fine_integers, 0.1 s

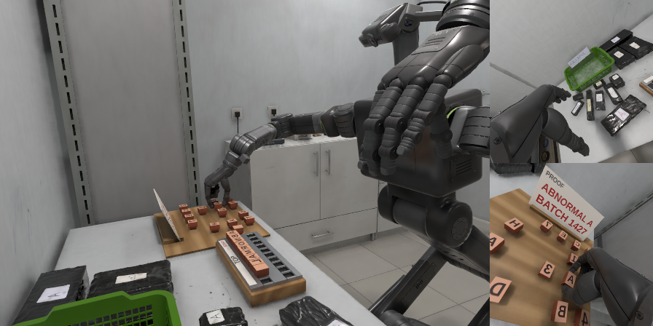R 503 -376 37, 0 0 -100, 99 -13 0, 15, tips 15 26 124, 15 67 126, 6 44 74, -10 40 66, -22 39 60. L 498 397 336, 0 0 -100, -100 0 0, 96, tips 15 12 123, 21 -106 124, 4 -106 125, -13 -107 122, -28 -104 102. Base. Camera 808 664 415, -36 -91 -21, -92 38 -5
50272,-37634,3731,-23632,-20648,-22,1457,1503,2601,12409,1533,6735,12566,581,4380,7395,-991,4011,6643,-2159,3885,6017,49761,39705,33597,22214,-22198,-35,9600,1509,1198,12309,2107,-10567,12423,399,-10622,12529,-1252,-10688,12155,-2814,-10439,10221,0,0,0

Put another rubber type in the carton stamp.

50412,-36382,7610,-23634,-20654,-38,1021,1502,2848,12400,1529,6397,12548,568,4396,7423,-997,3996,6681,-2059,3885,5917,49751,39724,33602,22204,-22190,-19,9600,1509,1198,12309,2107,-10567,12423,399,-10622,12529,-1252,-10688,12155,-2814,-10439,10221,-8,-8,2
